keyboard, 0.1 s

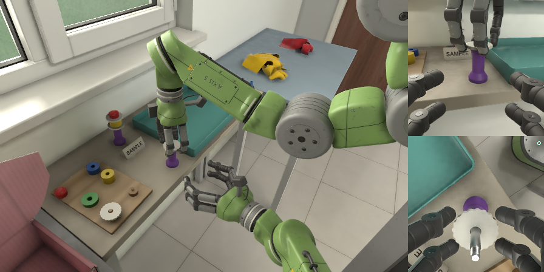R -60 474 519, 0 100 0, 38 0 -93, 38, tips 19 -27 146, 18 27 146, -18 27 146, -18 -27 146. L 19 503 430, -69 10 71, 72 0 70, 65, tips 18 41 147, 18 -40 147, -18 -40 147, -18 40 147. Base. Camera 548, 4 65 76, 100 -6 0

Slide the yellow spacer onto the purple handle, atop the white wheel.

R> r12 z5
